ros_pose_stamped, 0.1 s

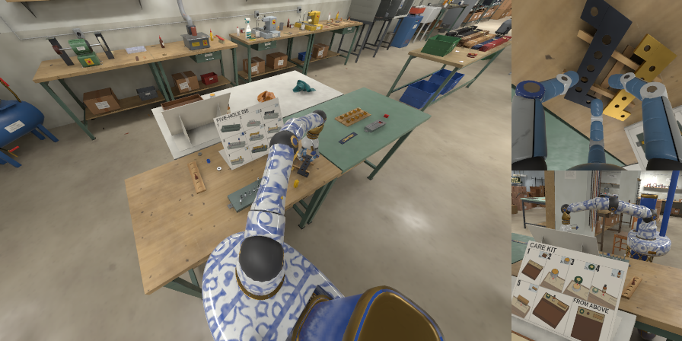R 252 -607 69, 0 0 -100, 99 17 0, 42, tips 0 -35 147, 23 13 146, -22 13 147. Base. Camera -7 94 761, 44 -48 -76, -74 -68 0
pose: {position: {x: 0.2521, y: -0.6068, z: 0.0693}, orientation: {x: 0.645, y: 0.764, z: 0.001, w: 0.001}}
gripper: {position: 0.0422}
thumb: {thumb_x: 0.0000, thumb_y: -0.0352, thumb_z: 0.1473}
index: {index_x: 0.0227, index_y: 0.0131, index_z: 0.1464}
middle: {middle_x: -0.0224, middle_y: 0.0130, middle_z: 0.1466}
base: {forward: 0.0000, left: 0.0000, turn_left: 0.000}

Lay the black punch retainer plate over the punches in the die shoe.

gripper: {position: 0.0458}
thumb: {thumb_x: 0.0000, thumb_y: -0.0412, thumb_z: 0.1473}
index: {index_x: 0.0228, index_y: 0.0131, index_z: 0.1463}
middle: {middle_x: -0.0225, middle_y: 0.0130, middle_z: 0.1466}
